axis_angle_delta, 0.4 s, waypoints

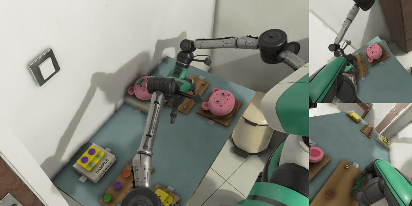R 587 -223 26, -1 4 -100, -1 100 4, 19, tips 15 21 124, 15 68 125, 7 43 73, -10 40 65, -21 40 58. L 455 -51 224, 0 0 -100, -11 99 0, 96, tips 15 28 114, 21 -121 114, 4 -123 115, -13 -122 111, -28 -117 92. Base. Camera 107 513 1044, 41 -49 -77, -82 -57 -7

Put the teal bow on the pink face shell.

right position: -0.2 -0.1 1.2; gripper: 0.3; thumb: 0.1 1.9 -0.4; index: 0.2 -1.6 -0.5; middle: 0.0 0.0 -0.4; ring: 0.0 0.0 -0.4; little: 0.0 0.0 -0.4
left position: 0.0 0.0 0.0; gripper: 9.6; thumb: 0.0 0.0 0.0; middle: 0.0 0.0 0.0; ring: 0.0 0.0 0.0; little: 0.0 -0.1 -0.1
base: 0.0 0.0 0.0
